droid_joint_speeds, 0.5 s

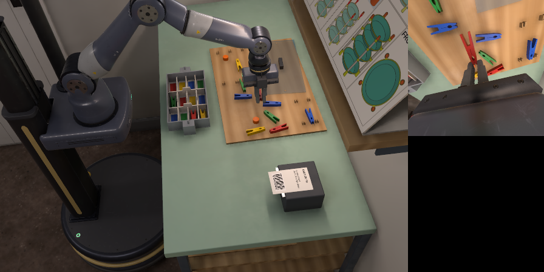R joints 5 53 58 -7 67 88, 641 -77 923, 3 -11 -99, 100 0 3, 10. Torso joints 494. Base. Camera 458 -1029 1922, -1 63 -77, 99 -8 -8

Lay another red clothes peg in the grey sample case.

[-0.30, -0.50, 0.90, -0.29, -0.31, 0.46, 0.92, 0.000, 0.000, 0.000, 0.000]
